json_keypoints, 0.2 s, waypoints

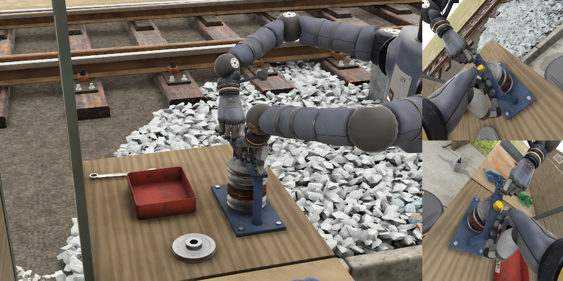R 533 -104 166, 0 -1 -100, -4 100 -1, 20, tips 17 23 106, 17 71 108, 6 44 74, -10 40 65, -21 39 60. L 498 81 166, -1 0 -100, -5 100 0, 19, tips 17 -23 106, 17 -71 108, 6 -43 74, -10 -40 66, -22 -39 60. Base. Camera 715 1505 929, -6 -90 -42, -100 7 -1
{"right": {"points": [533.0, -103.5, 286.0, 533.5, -124.2, 166.1, 531.8, -84.7, 165.8], "thumb": [17.4, 22.7, 106.5], "index": [17.0, 70.8, 107.9], "middle": [6.1, 43.6, 73.7], "ring": [-9.8, 39.9, 65.5], "little": [-21.4, 38.7, 59.6]}, "left": {"points": [499.0, 80.2, 286.5, 497.4, 100.1, 166.6, 499.3, 61.1, 166.4], "thumb": [16.9, -23.1, 106.1], "index": [17.2, -71.1, 107.8], "middle": [6.1, -43.4, 74.1], "ring": [-10.2, -39.8, 65.8], "little": [-21.5, -39.1, 59.7]}, "base": [0.0, 0.0, 0.000]}

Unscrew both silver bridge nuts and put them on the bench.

{"right": {"points": [533.4, -104.3, 285.7, 527.4, -124.0, 165.8, 539.2, -86.4, 165.6], "thumb": [17.5, 21.9, 107.1], "index": [17.0, 70.9, 107.9], "middle": [6.1, 43.6, 73.8], "ring": [-9.8, 39.7, 65.3], "little": [-21.2, 38.7, 59.6]}, "left": {"points": [498.1, 79.6, 286.4, 503.5, 98.4, 166.3, 491.9, 60.8, 166.4], "thumb": [17.0, -22.8, 106.6], "index": [17.0, -71.4, 107.7], "middle": [6.1, -43.8, 73.8], "ring": [-10.2, -39.8, 65.9], "little": [-21.1, -39.1, 59.2]}}
